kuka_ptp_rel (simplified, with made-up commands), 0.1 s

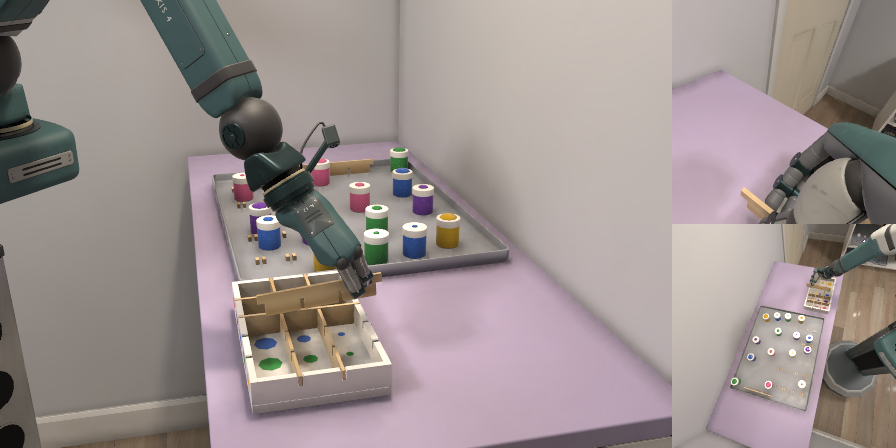R joints 87 42 106 -3 49, 132 -599 90, 46 -11 -88, -56 -81 -19, 1, tips 12 28 126, 20 45 119, 5 43 112. Torso joints 659. Base. Camera -596 -1022 504, 79 49 -37, 52 -85 -2

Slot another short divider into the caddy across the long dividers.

PTP_REL {A1 0.90, A2 0.17, A3 -0.30, A4 0.61, A5 -0.05}
GRIP(0.2)
